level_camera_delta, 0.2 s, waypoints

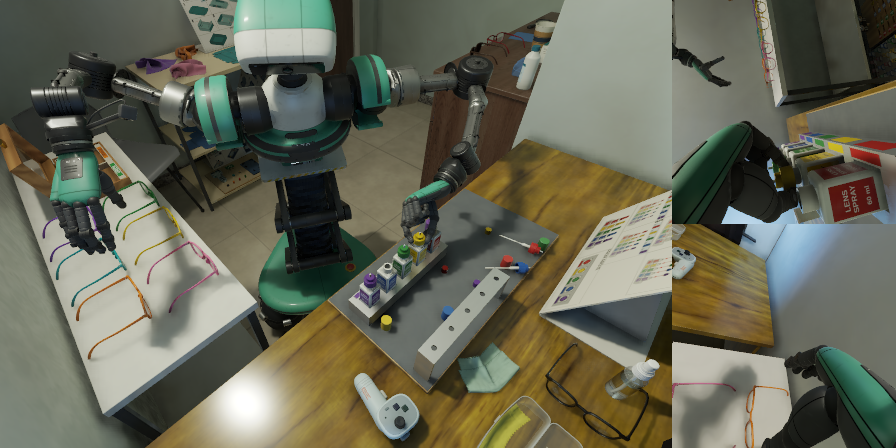R -443 429 457, 0 100 0, 22 0 -98, 96, tips 15 -12 123, 21 106 124, 4 106 125, -13 107 122, -28 104 102. L 160 587 536, -9 56 -82, 100 8 -5, 12, tips 15 -28 124, 15 -64 125, 7 -45 62, -10 -43 56, -22 -42 51. Base. Camera 706, -4 70 71, 100 5 0

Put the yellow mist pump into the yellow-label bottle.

R500500500 L500500500500500500507t500505500i500494500m500500501r500500500l501501500 B500500500
